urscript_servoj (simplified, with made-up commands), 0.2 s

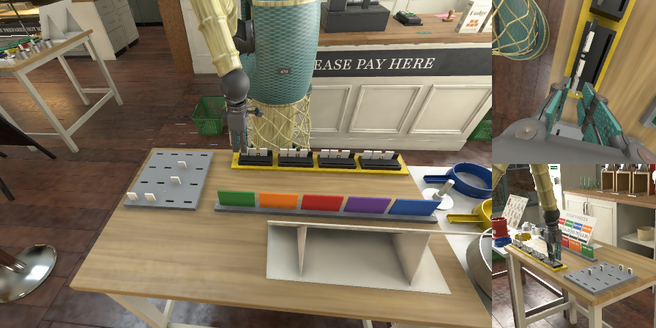R joints 150 14 11 127 -39 -30 135, 579 -206 873, 0 0 -100, 99 -13 0, 23. Torso joints 543. Base. Camera 1239 -171 1408, -72 -2 -69, 2 100 -6
servoj([2.6101, 0.2492, 0.1885, 2.2237, -0.6729, -0.5167, 2.3477])
rq_move(202)
set_torso([0.543])
set_base([0.000, 0.000, 0.0000])

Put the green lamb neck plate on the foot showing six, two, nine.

servoj([2.6277, 0.2891, 0.2236, 2.1524, -0.6515, -0.6255, 2.3153])
rq_move(200)
set_base([0.000, 0.000, 0.0001])
